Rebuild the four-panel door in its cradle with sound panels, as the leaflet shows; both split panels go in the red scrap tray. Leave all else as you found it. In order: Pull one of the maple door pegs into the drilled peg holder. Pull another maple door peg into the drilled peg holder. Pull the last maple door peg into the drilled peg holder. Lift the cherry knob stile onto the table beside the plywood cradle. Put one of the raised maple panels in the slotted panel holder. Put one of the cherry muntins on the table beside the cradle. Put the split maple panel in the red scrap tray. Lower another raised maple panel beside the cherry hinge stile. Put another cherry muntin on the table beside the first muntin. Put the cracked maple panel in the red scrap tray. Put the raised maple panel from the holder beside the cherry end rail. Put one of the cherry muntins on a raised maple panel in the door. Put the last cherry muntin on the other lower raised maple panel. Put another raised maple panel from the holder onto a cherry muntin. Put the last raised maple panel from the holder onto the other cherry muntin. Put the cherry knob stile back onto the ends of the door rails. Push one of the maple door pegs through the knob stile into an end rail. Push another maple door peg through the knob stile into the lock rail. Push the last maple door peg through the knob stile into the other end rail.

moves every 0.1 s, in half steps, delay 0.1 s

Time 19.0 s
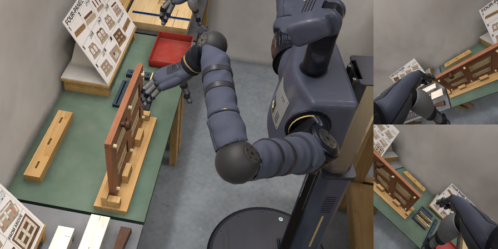C545 R510719586500600500400500501096t515488623i521606624m504606625r487607622l472604602e598677636 L501719492500600500600500499096t515512623i521394624m504394625r487393622l472396602e540691414

hold
Rm500498500
Ri498500500m500481499r500489501l500498501
Ri496500500m500456485r500458494l502476507
Ri495500500m502444462r502436467l506446496
Rm502458456r503448447l507438468
Ri498500500m502481468r502475456l504461454
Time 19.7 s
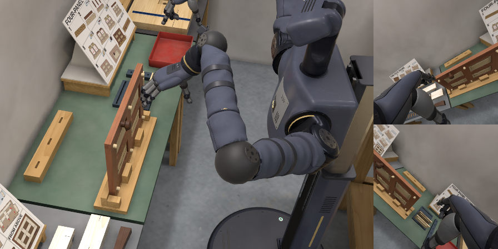C545 R510719586500600500400500501076t515488623i517605624m505553600r488551604l476564606e598677636 L501719492500600500600500499096t515512623i521394624m504394625r487393622l472396602e540691414

Rl502488462
Rm500499494l500500484
Rm500500495r500501495l501500495
hold
Li501500500r500511501l500502501
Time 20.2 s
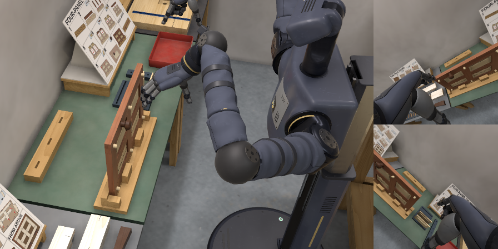C545 R510719586500600500400500501071t515488623i516605624m506543575r490540568l479538561e598677636 L501719492500600500600500499096t515512623i521394624m504394625r487393622l472396602e540691414

Rl500501499 Li502500500m501500500r500542494l502524507
Lm502500500r502564467l506554496
Li502500500r503552448l507562468
Lr502524453l504539454
Ll502512463
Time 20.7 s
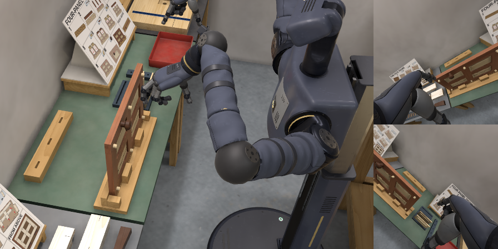C545 R510719586500600500400500501071t515488623i516605624m506543574r490540566l479539560e598677636 L501719492500600500600500499096t515512623i524395624m506394625r490460575l478462577e540691414

Lr500500493l500499483
Rt500501500i500499500 Lt500499500i500501500m500501500r500500497
R500498500t500509501i499491501 Lt500491501i500512501m500509500
Rt500511501i500489501 L500498500t500489501i500515501m500512500l501500499
R500498500t500514500i500485497 Lt500485501i500513500m500512500
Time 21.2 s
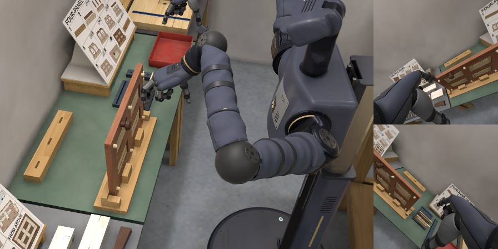C545 R510718586500600500400500501063t515493624i515600625m506543574r490540566l479539560e598677636 L501719492500600500600500499092t515507624i524402625m506399625r490460566l478461560e540691414

Rt500512494i500486490 Lt500487500i500511500m500512500
Rt500513487i501485483 Lt500487500i500512500m500512500
Rt501512484i501489486 Lt500486500i500513500m500512500
Rt501511487i501490492 Lt500487500i500512500m500512500
Rt501513493i501490498 Lt500489500i500505500m500512500
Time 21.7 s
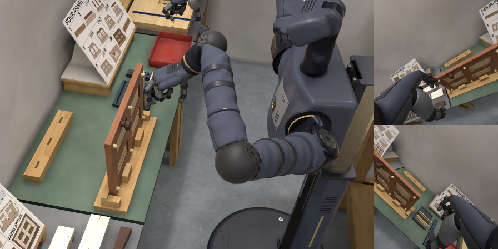C545 R510718586500600500400500501029t516515609i516575608m506543574r490540566l479539560e598677636 L501719492500600500600500499048t515484624i524424625m506420625r490460566l479461560e540691414

Ri501495500 Lt500498500i500505500m500505500
Ri501495500 Lt500498500m500505500
R500496500t500501500i500498499 L500496500t500498500
R500486500t501507497i502488495m500500498r500500498l500500498e500486500 L500486500t501482496i499508498m500509497r500499498l500500498e500486500
R501472498t500501500i500498500m501500500r500500499l501500500e500470500 L500472500t500496499i500502499m500502499r500499500l500500499e500470500
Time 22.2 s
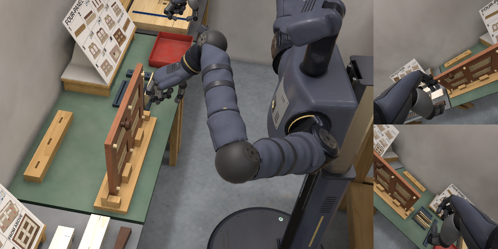C545 R510718586500600500400500501015t517525606i517568607m506543574r490540566l479539560e598677636 L501718492500600500600500499035t515479624i524429625m506428625r490460566l479461560e540691414

R503460499t501502501m500500501r501500500e500460500 L502458501t500502500i500498500m501499500r500500501e500460500
R502450501t501507498i501494499m500500499r500500499l501500500e501456498 L503450499l500500501e502456501
R500446500t500501501i499502501m500500501r500500501l500500501e501456498 L501448498e502454501
R500454500e500458500 L500454500e500458500
R500460500i499505502r500500501e500460500 L500460500e500460500
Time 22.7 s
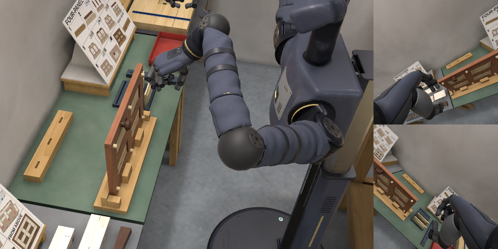C545 R510705586500600500400500501006t518531605i518562606m506543574r490540566l479539559e598667636 L501706492500600500600500499034t515477624i524428625m507429625r490460566l478461560e540681415

R500462500e500460500 L500462500e500460500
R500460500t500499500e500460500 L500460500e500460500
R500460500e500460500 L500460500e500460500
R500462500e500460500 L500462500e500462500
R500462500e500460500 L500462500e500462500
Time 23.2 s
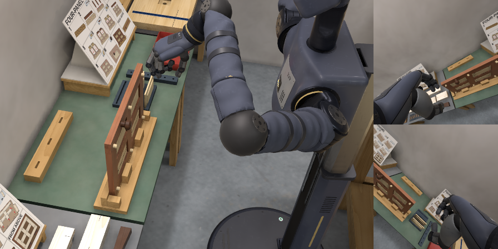C545 R510694586500600500400500501011t517528606i518566608m507543575r490540566l479539560e598655636 L501695492500600500600500499034t515478624i524428625m507429625r490460567l478461560e540669415

R500462500e500462500 L500462500e500462500
R500468500e499464502 L500468500e499464497
R502482501e499472504 L500482500e499472497
hold
hold
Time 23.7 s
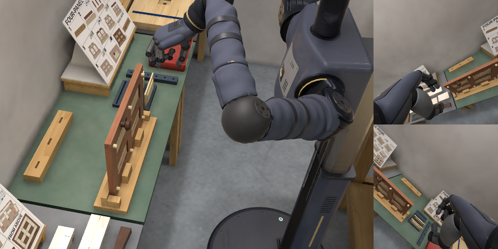C545 R510687586500600500400500501011t517528606i518566608m507543575r490540566l479539560e598646636 L501687492500600500600500499034t515478624i524428625m507429625r490460567l478461560e540660414

R498498499 L500498500
hold
hold
B500500496
B500500484
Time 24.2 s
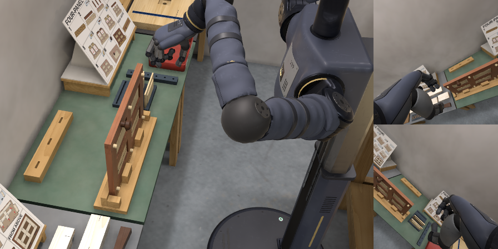C545 R510687586500600500400500501011t517528606i518566608m507543575r490540566l479539560e598645636 L501687492500600500600500499034t515478624i524428625m507429625r490460567l478461560e540660414

B500500471
L501500504 B500500468
R502500505 B500500479
R502500501 L500500500
L500500494
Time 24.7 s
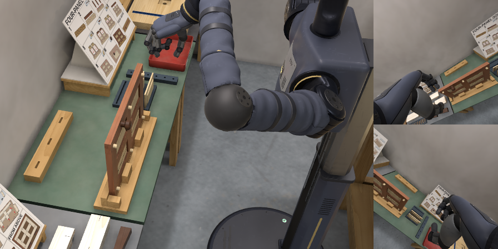C545 R517687595500600499400500509011t517528606i518566608m507543575r490540566l479539560e608646638 L500687503500600500600500490034t515478624i524428625m507429625r490460567l478461560e532659421

hold
hold
hold
hold
hold
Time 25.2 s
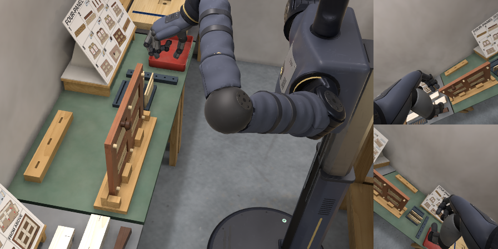C545 R516687594500600500400500509011t517528606i518566608m507543575r490540566l479539560e607645637 L500687501500600500600500491034t515478624i524428625m507429625r490460567l478461560e532660421

R500500500498502499500
R497502501494506500500
R494508504487512502500
R492512512480516504500
R490516518473522503500
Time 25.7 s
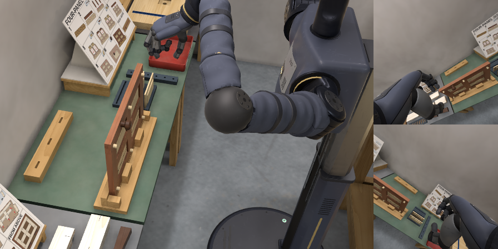C545 R515688595499600490401500517011t517528606i518566608m507543575r490540566l479539560e608648640 L500687501500600500600500491034t515478624i524428625m507429625r490460567l478461560e532660421

R486518521468528501500
R485522520461532501500e509528518
R483528519457536502500
R481534519451542500500
R478538520446544498500
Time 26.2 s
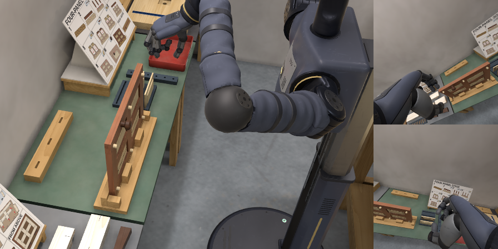C545 R510695599488589455412512546011t517528606i518566608m507543575r490540566l479539560e610658646 L500687501500600500600500491034t515478624i524428625m507429625r490460567l478461560e532660421

R476544521440546496500
R474550519437548493500e504558525
R474554514433550492500e504556520
R474558508430550488500e501566522
R476562502427550483500e495572520
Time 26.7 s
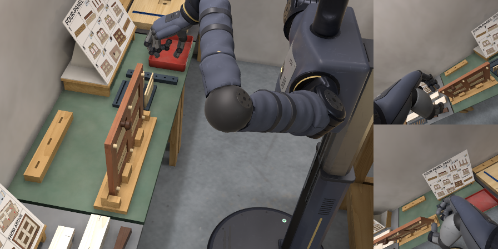C545 R502707602464550421440552561011t517528606i518566608m507543575r490540566l479539560e611675653 L500687502500600500600500491034t515478624i524428625m507429625r490460567l478461560e532660421

R476568496424550480500e490574516
R475572487423548478500e489576513
R476574477420544474500e483582511
R475572468416542473500
R472564459412542474500e477578500
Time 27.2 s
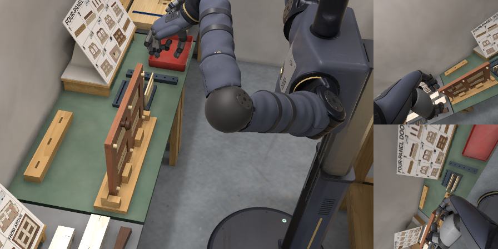C545 R495723599437505423474593527011t517528606i518566608m507543575r490540566l479539560e608693656 L500687502500600500600500491034t515478624i524428625m507429625r490460567l478461560e532660421

R472564452407540474500e472576495
R472556448405538475500e469570491
R474554447403536475500e468568489
R480552447405532474500e467562486
R487550447412526472500e468556483
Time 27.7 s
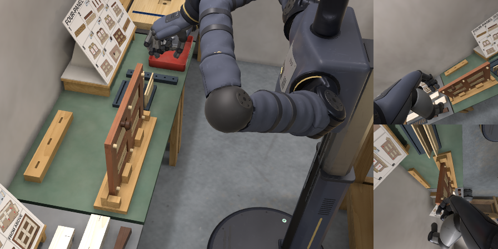C545 R486738586411470465493584447011t517528606i518566608m507543575r490540566l479539560e600714654 L500687501500600500600500491034t515478624i524428625m507429625r490460567l478461560e532660421

R493548447419522472500e467554480
R500546445423518473500e467550478
R503542448430516476500e467542478
R504538451440512477500e469536479
R507534456448510480500e472530482
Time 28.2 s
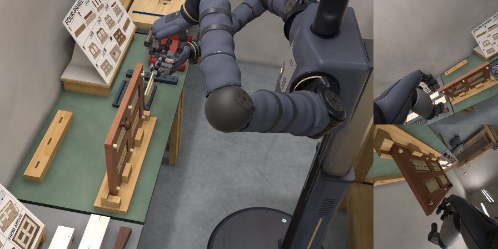C545 R485751574402482502493528404011t517528606i518566608m507543575r490540566l479539560e590728649 L500687501500600500600500491034t515478624i524428625m507429625r490460567l478461560e532659421

R509528463455508482500e476524483
R509522467465504486500e482520485
R509516475474504491500e485514488
R506512483481504493500e488510492
R503506491489502496500
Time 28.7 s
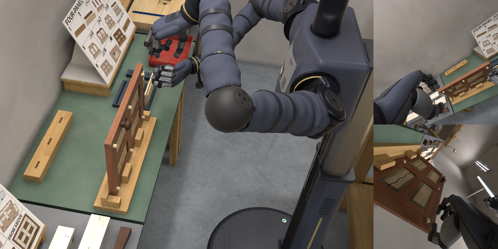C545 R487758565401498511489494401011t517528606i518566608m507543575r490540566l479539560e584735644 L500687501500600500600500491034t515478624i524428625m507429625r490460567l478461560e532659421

R501502496
hold
hold
R503500499 L494510513
R504500499 L483522526
R504500499 L472538545500502500500
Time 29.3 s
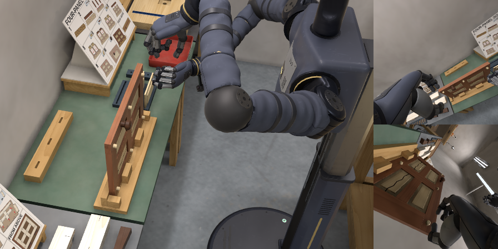C545 R487759564401499512488491401011t517528606i518566608m507543575r490540566l479539560e584736643 L499688502500600500600500491034t515478624i524428625m507429625r490460567l478461560e531660422

L462552561
R497502501 L457564570500502500500
R493502502 L454568573500504500500
R489500500 L456570572
R489498500 L457572568501504503500e470528562
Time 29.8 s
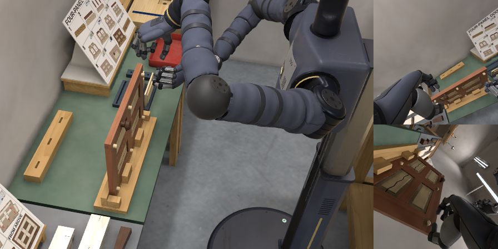C545 R487759564401499512488491401011t517528606i518566608m507543575r490540566l479539560e583736643 L488704521501600499599499488034t515478624i524428625m507429625r490460567l478461560e520667439

R490498503 L458574566501504503500e473532558
R490498503 L461576565502504501500e475538559
R491500501 L461580563502504501500e478542558
R494500500 L463584557501504503500e480546557
R496498501 L468588550501504503500e484546552
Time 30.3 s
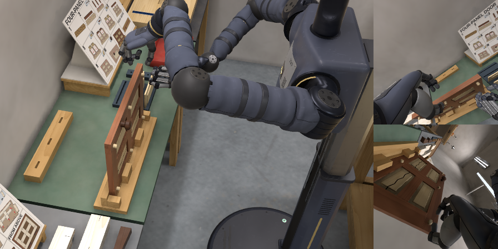C545 R484759565401499512488491401011t517528606i518566608m507543575r490540566l479539560e582736643 L478723537501600500599499485034t515478624i524428625m507429625r490460567l478461560e514674453

R496498501 L475588540
L485576524500502500500
R498500499 L492562512
L497554503
L500552500
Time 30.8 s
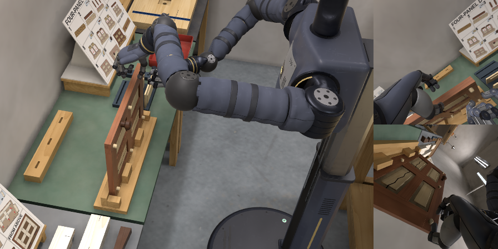C545 R483759565401499512488491401011t517528606i518566608m507543575r490540566l479539560e582736643 L472746547500600499598499482034t515478624i524428625m507429625r490460567l478461560e511688463

R498500499 L503540499
L500526500
L500512500
hold
hold
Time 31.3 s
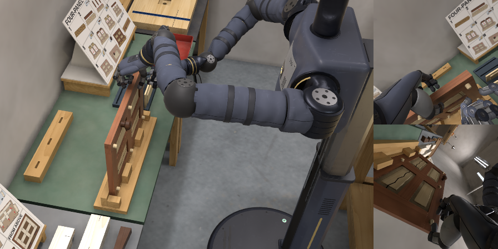C545 R483759565401499512488491401011t517528606i518566608m507543575r490540566l479539560e582736643 L472754547500600499598500482034t515478624i524428625m507429625r490460567l478461560e511692463

hold
R490498503 L501500498502500501500t500496500i500504500m500504500
R479498505 L501498498
R477498507 L501498498m500504500
R479500505 Lt500497500i500504500m500504500
